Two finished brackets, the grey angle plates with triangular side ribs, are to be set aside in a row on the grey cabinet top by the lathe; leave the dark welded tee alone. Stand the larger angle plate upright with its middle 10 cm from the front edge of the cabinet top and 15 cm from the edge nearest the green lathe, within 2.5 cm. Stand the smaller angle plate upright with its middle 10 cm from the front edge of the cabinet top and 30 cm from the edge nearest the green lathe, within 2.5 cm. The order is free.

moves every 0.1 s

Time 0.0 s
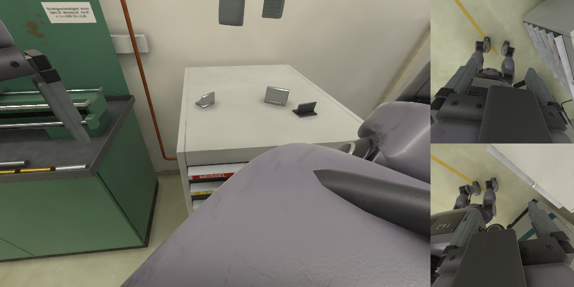C541 R513507322501600500563500577094e577479305 L451533281500600500563500577094e419490218

R500500500500500500460
R498504507500504500460e499503507
R496511517500510500460e498508519
R493519529500517500500e496513527
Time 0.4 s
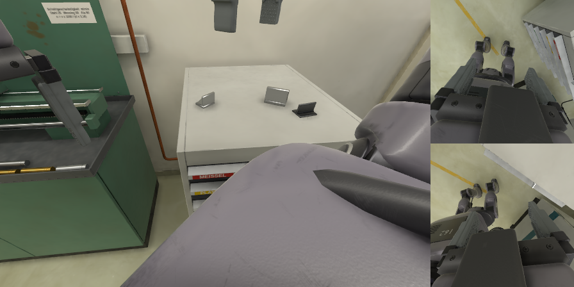C541 R512510326501600500571500571086e577481309 L451533281500600500563500577094e419490218

R491525538500522500500
R489528542500525500471
R489528542500525501500
R489528543501525501500
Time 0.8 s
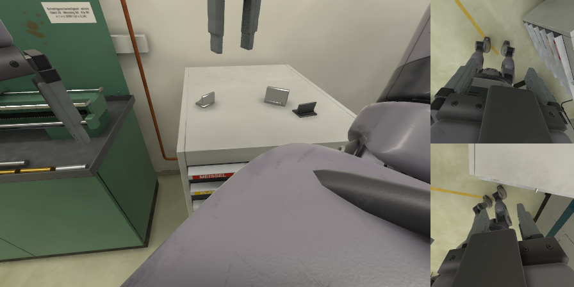C541 R508522344500600499591500542054e573483317 L451533281500600500563500578094e419490218

R490528544501526500500
R489528543501526500500e482505518
R489528543501526500500e482509521
R489528543500525501500
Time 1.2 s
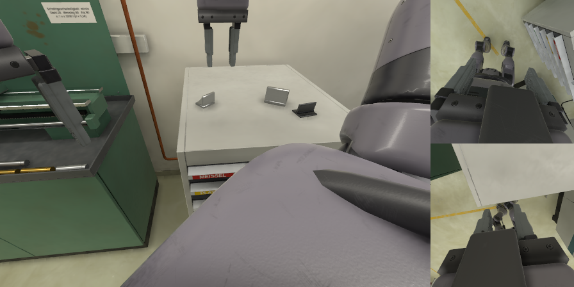C541 R503534362501600500600499505042e565486324 L451533281500600500563500577094e419490218

R489528543500525501500
R489527543501525500500e477513520
R489527543501525500500e475515521
R489528543500526501500
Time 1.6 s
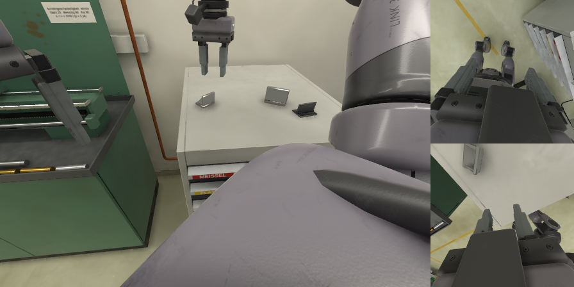C541 R499546380500600499595499468042e555490332 L451533281500600500563500578094e419490218

R488528543501526501500
R488529542501525500500e468522519
R488530541501525500500e467527520
R491530533500521501500
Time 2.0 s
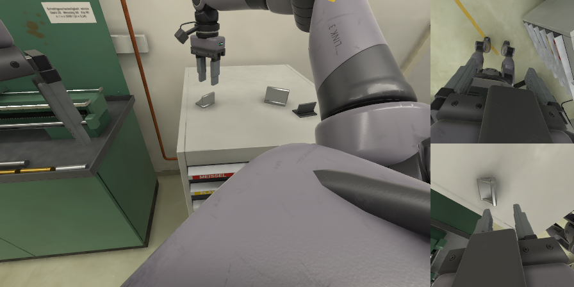C541 R495558397501600500577499436042e541499340 L451533281500600500563500577094e419490218

R493526522500514501500
R496517511501507501500
R498507504
hold
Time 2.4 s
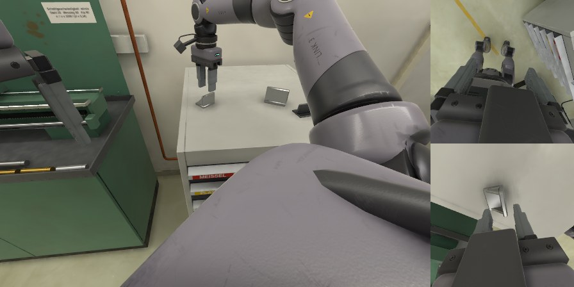C541 R493564401500600500570500429042e536505343 L451533281500600500563500578094e419490218

R500500500
hold
R501508500
R504519500
R505525501
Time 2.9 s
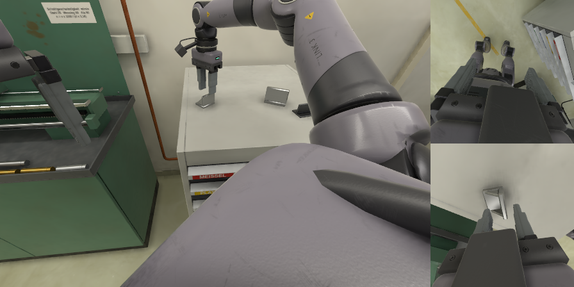C541 R494568401500600500571500429042e537505344 L451533281500600500563500578094e419490218

R502524501
R500516500500499500500
hold
hold
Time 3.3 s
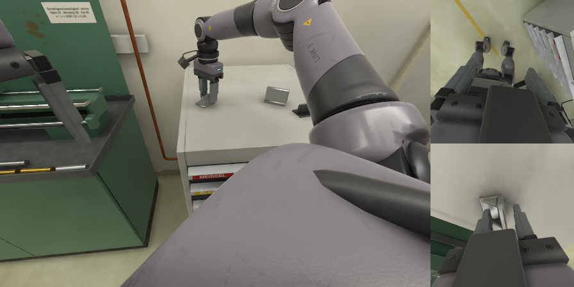C541 R495575401500600500571500430042e538508345 L451533281500600500563500578094e419490218

R500500500500500500460
R500500500500500500460
R500500500500500500460
hold
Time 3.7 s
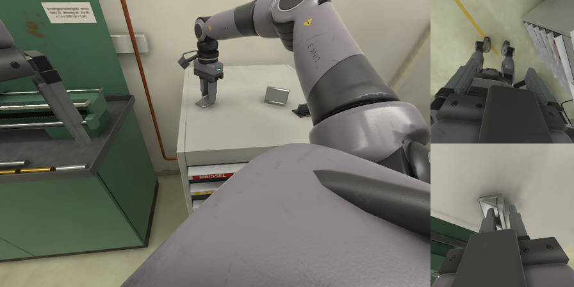C541 R495575402500600500571500430012e538508345 L451533281500600500563500578094e419490218

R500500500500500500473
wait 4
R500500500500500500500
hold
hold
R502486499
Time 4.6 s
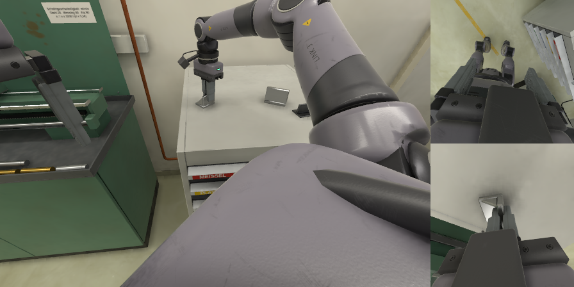C541 R495575401500600500571500430009e538508345 L451533281500600500563500578094e419490218

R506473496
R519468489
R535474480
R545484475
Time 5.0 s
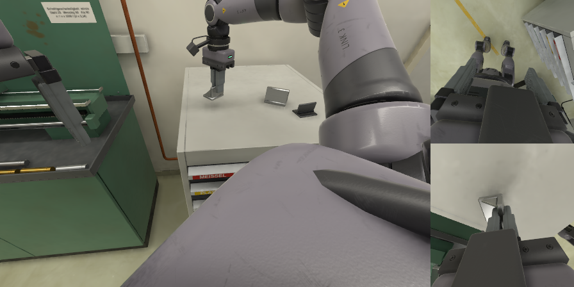C541 R505564396500600500571500430009e548501341 L451533281500600500563500578094e419490218

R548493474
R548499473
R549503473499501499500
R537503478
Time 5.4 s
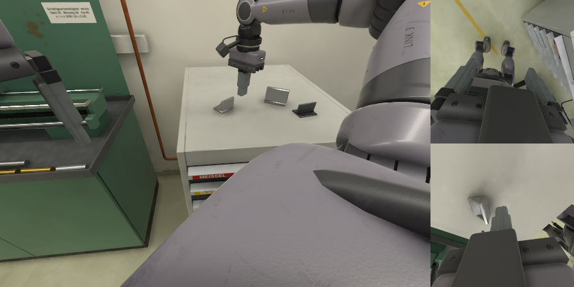C541 R524563385499600500571501430000e573502334 L451533281500600500563500578094e419490218

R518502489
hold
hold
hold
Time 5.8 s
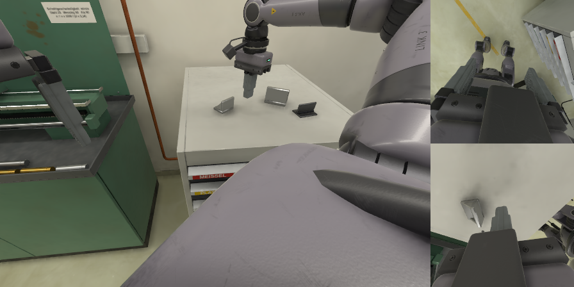C541 R527564383500600500571500429000e578504332 L451533281500600500563500578094e419490218

R493494504500501500540
R482489509500502500540
R470492515500502500540
R464500519500503500536
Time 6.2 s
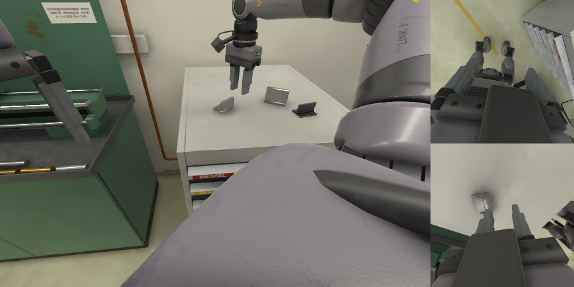C541 R518561388500600500569500428042e570501335 L451533281500600500563500578094e419490218

R470509516
R481514509
R493510504
R498504501
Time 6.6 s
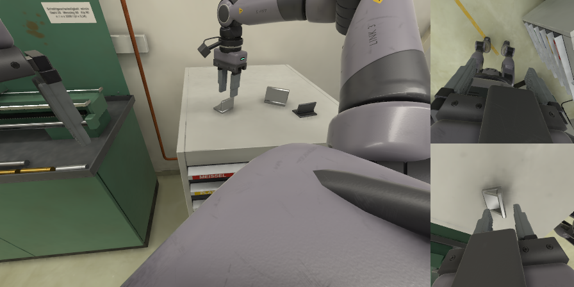C541 R511565391500600500568500426042e559501339 L451533281500600500563500577094e419490218

hold
R500500500
R501502500
R501512501
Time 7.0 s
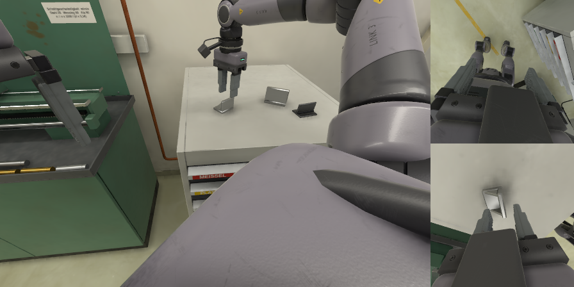C541 R511566391500600500568500426042e560501339 L451533281500600500563500578094e419490218

R501522501
R501525501
R501521501
R500512500
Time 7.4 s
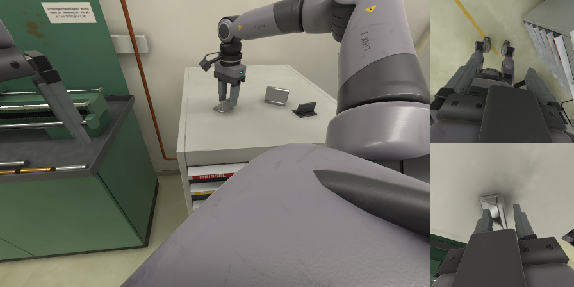C541 R512575392500600500568500426042e560504340 L451533281500600500563500578094e419490218

hold
hold
hold
R500499500500500501460
R500500500500500501460
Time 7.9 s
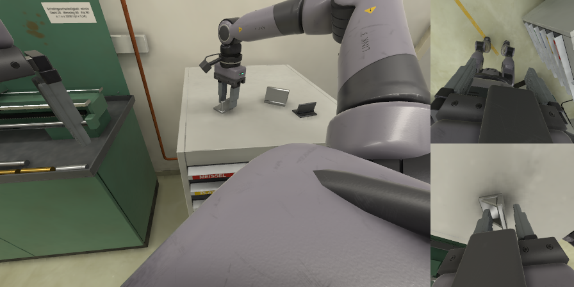C541 R512575392499600500568500426042e560504341 L451533281500600500563500578094e419490218

R500500500500500500460
R500500500500500500469
hold
hold
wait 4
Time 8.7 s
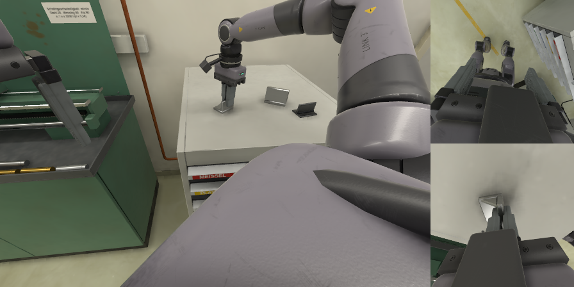C541 R512575392500600500568500426009e560504341 L451533281500600500563500578094e419490218

R502485499
R508472496
R522468487501500500500
R538475478
